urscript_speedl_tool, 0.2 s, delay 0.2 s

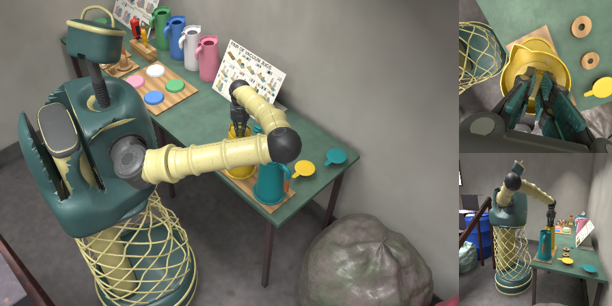R 25 1397 1375, 0 100 0, 100 0 1, 11. Base. Camera 1665, -1 75 66, 100 1 0

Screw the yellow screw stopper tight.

speedl(in_tool([0.000, 0.000, 0.000, 0.00, 0.00, 0.00]), a=5)
rq_move(158)
set_base([0.000, 0.000, 0.00])
